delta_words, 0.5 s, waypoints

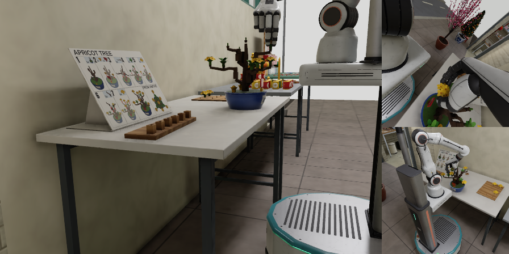R 349 -88 1448, -3 100 2, -26 1 -96, 43, tips 22 31 177, 34 94 179, 9 97 177, -15 61 79, -31 60 72. Base. Camera 945, 0 19 98, 100 2 0

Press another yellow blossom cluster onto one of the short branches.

R left 1 down 4 tipaway 0 close 15t502529493i497483495m500488496r500500500l501500500
